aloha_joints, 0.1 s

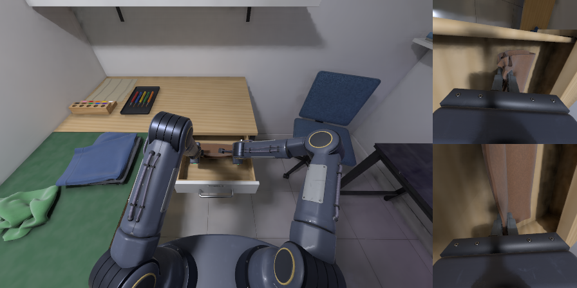R joints 17 68 35 92 -112 45 -5, 611 -111 718, 52 0 -86, 86 -1 52, 9. L joints -28 66 -30 92 -19 0 123, 614 110 719, 52 -1 -85, 85 -1 52, 9. Torso joints 450. Base. Head 0 49. Camera 52 -1 1461, 66 0 -75, 0 -100 0
[-0.483, 1.158, -0.520, 1.598, -0.323, -0.007, 2.152, 0.08, 0.296, 1.191, 0.608, 1.606, -1.962, 0.786, -0.086, 0.08, 0.450, 0.000, 0.000, 0.000, 0.000, 0.851]

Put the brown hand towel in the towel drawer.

[-0.443, 1.163, -0.480, 1.537, -0.338, 0.054, 2.137, 0.05, 0.288, 1.206, 0.615, 1.544, -1.891, 0.781, -0.171, 0.05, 0.451, 0.000, 0.000, 0.000, -0.001, 0.851]
